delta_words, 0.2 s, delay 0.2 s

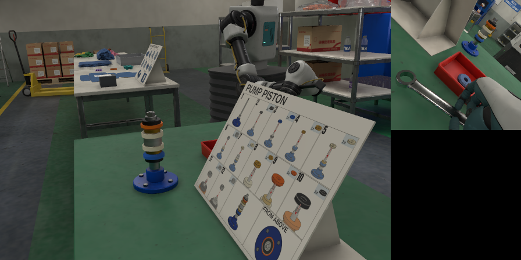R 245 357 1094, -5 100 -8, -85 -8 -52, 6, tips 17 32 106, 18 61 109, 6 45 63, -10 42 57, -22 41 51. Base. Camera 1209, -1 29 96, 100 4 0

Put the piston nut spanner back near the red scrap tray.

R right 16 down 42 near 1 tipnear 2 ccw 1 close 6t501510495i502489494m500500500r500500501l501500501 B500500500
